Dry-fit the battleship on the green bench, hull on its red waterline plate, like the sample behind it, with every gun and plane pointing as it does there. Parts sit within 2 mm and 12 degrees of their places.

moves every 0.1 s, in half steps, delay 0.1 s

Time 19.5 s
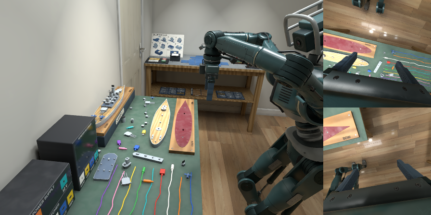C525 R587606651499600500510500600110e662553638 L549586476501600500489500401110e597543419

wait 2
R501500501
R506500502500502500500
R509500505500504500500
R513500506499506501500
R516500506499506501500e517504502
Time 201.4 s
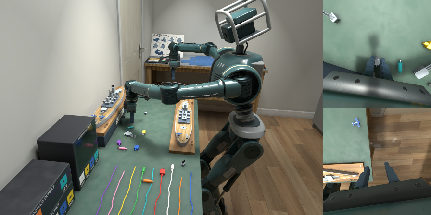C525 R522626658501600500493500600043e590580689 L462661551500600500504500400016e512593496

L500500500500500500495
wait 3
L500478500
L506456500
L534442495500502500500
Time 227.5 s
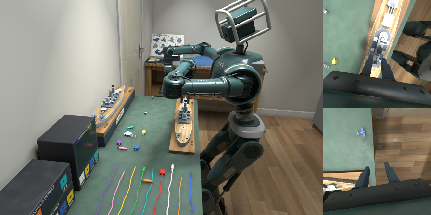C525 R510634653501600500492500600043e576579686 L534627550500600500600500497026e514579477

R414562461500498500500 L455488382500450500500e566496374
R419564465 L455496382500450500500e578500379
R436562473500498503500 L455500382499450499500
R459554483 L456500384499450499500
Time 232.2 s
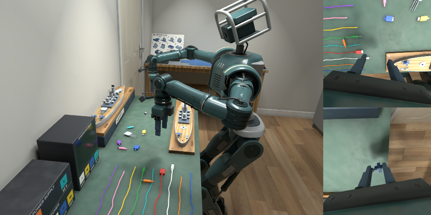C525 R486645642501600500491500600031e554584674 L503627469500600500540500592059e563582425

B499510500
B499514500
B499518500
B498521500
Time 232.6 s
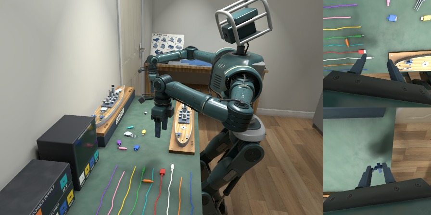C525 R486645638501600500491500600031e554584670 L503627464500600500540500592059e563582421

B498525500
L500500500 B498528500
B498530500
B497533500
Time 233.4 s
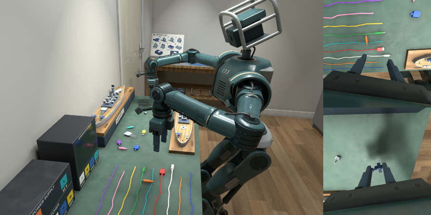C525 R486645612501600500491500600031e553584646 L502627439500600500540500592059e562582397

B497540500
B497540500
B497540499
B497540499
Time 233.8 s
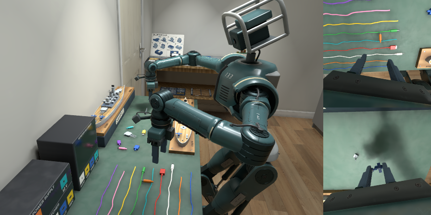C525 R485645596501600500491500600031e552584629 L501627422500600500540500592059e562582380

B497539500
B497537500
B497534500
B497532500
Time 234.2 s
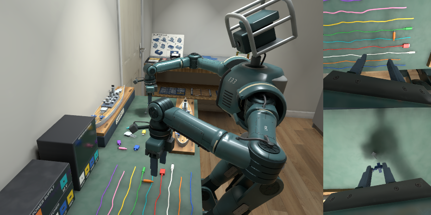C525 R485645580501600500491500600031e552584613 L501627406500600500540500592059e561582364

B498530500
B498528500
B498524500
B498521500
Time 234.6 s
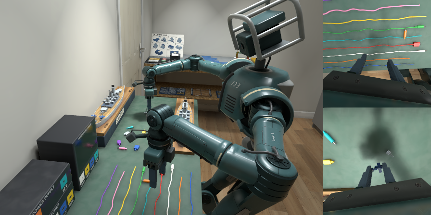C525 R484645567501600500491500600031e552584600 L501627394500600500540500592059e561582351

B499517500
B499513500
B500509500
B500505500
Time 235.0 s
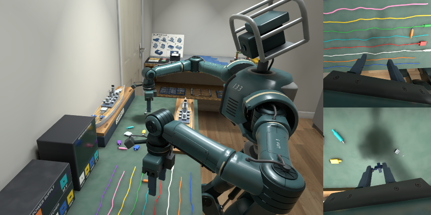C525 R484645561501600500491500600031e552584593 L500627387500600500540500592059e561582344

hold
hold
hold
hold
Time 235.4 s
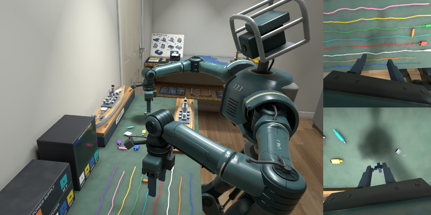C525 R484645560501600500491500600031e551584592 L500627387500600500540500592059e560582342

hold
R518498476500502500500
R541496451500504500500
R562492424500506500500
R573490412500508500500
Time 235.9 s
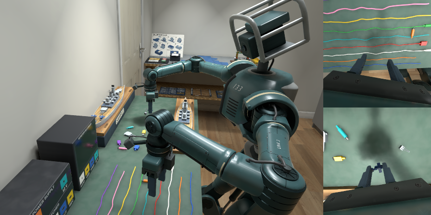C525 R488645555500600500492500600031e552584592 L500627387500600500540500592059e560582342

R579490405500510500500
R581492403499510499500e488494495
R579492402499508499500e479492484
R579492402499508499500e470494476
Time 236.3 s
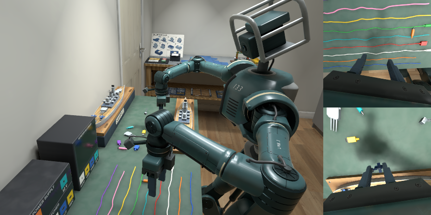C525 R504643536500600500499500600031e553583592 L500627387500600500540500592059e560582342

R581492403500508500500
R581492403500510500500
R578496403499510499500
R575502406499508499500
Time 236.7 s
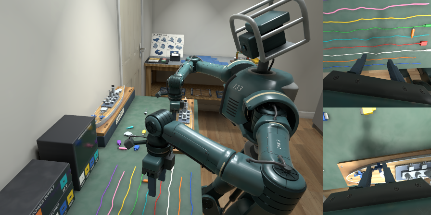C525 R520641516499600501505499600031e545582586 L500627387500600500540500592059e560582342

R562516424499506499500
R545526446499506499500e464512450
R524522473
hold
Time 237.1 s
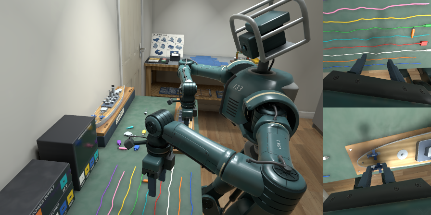C525 R533644500500600500510500600031e535584574 L500627387500600500540500592059e560582342

hold
hold
hold
hold
hold
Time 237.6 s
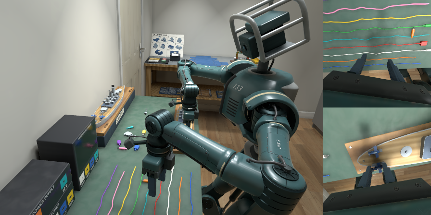C525 R534645499501600500510500599031e534585574 L500627387500600500540500592059e560582342

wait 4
R499506501501502501500
R499510501501504501500
R500512500
R501510499
R500510500
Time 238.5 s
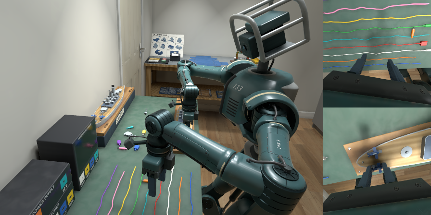C525 R534647499500600500512500599031e534586573 L500627387500600500540500592059e560582342

R500510500
R500508500
R500504500
R500502500
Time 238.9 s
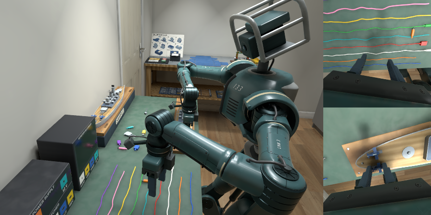C525 R534649499500600500512500599031e534587573 L500627387500600500540500592059e560582342

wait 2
R500502500499500499510
R500502500499500499508
R500502500500500500500
R500500500
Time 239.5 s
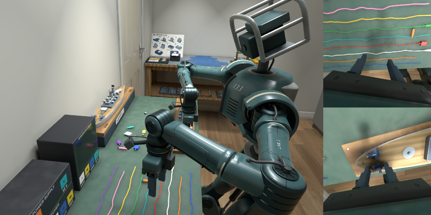C525 R534649499501600500512500599041e534587573 L500627387500600500540500592059e560582342

hold
hold
R500474500
R496448504500504500500
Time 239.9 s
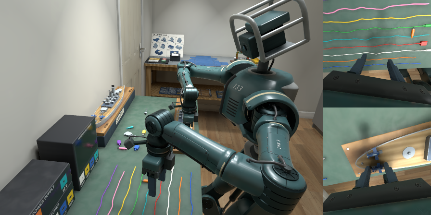C525 R534649499500600500512500599039e534587573 L500627387500600500540500592059e560582342

R478442531500524500500
R458456562500546500485
R441476584500562500500
R436494590500568500500
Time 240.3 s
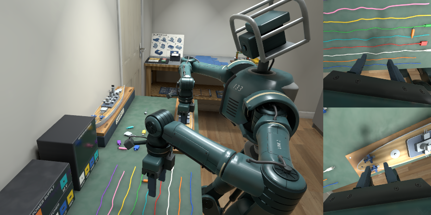C525 R528638507500600500533500594033e539582579 L500627387500600500540500592059e560582342

R436506593500572500500
R438508592501572501500e551500542
R438508592503570500500e542494531
R435508592503570500500
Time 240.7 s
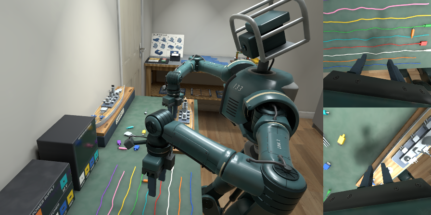C525 R515639526500600500576500565024e551582591 L500626387500600500540500592059e560582342

R435510592500570500500
R436510593501570501500
R438510592501570501500
R436508590501570501500
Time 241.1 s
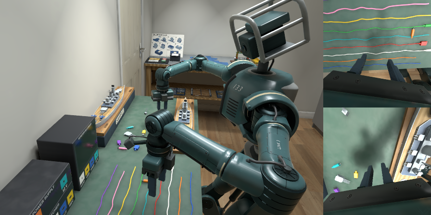C525 R502641546501600500598499520024e557582595 L500627387500600500540500592059e560582342

R436508590501570501500
R435510592501570501500
R436512590501568501500e482500490
R439518587501566501500e478500486
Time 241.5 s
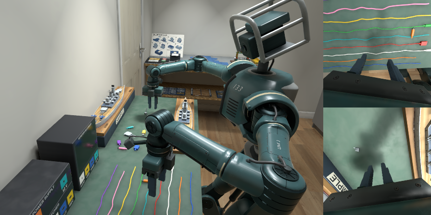C525 R488643565500600500595499469024e557584595 L500627387500600500540500592059e560582342

R449526572501556501500
R462536552501540501500
R479526527501520501500
R492510509
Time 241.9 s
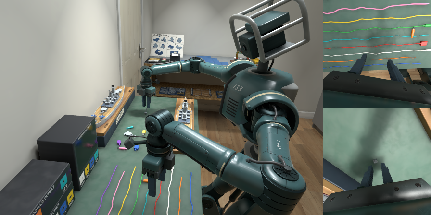C525 R479649579500600500578499438024e553585592 L500627387500600500540500592059e560582342

hold
R500500500500500500500
hold
hold
